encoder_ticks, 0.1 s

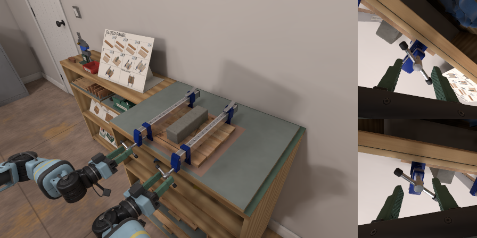R joints 133 28 -113 117 -5 -88 -93, 645 -97 42, 100 1 0, -1 92 -39, 53. L joints 98 31 -74 118 -19 -82 102, 640 103 43, 100 0 -1, 0 92 -40, 53. Torso joints 243. Base. Camera 387 -445 612, 56 56 -61, 67 -74 -6
3561,2370,761,3375,1987,1052,995,53,3164,2400,1210,3393,1828,1117,3204,53,243,0,0,2048

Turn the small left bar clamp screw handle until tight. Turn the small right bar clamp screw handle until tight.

3507,2383,825,3345,1966,1085,1126,53,3217,2406,1157,3365,1848,1131,3073,53,244,0,0,2048
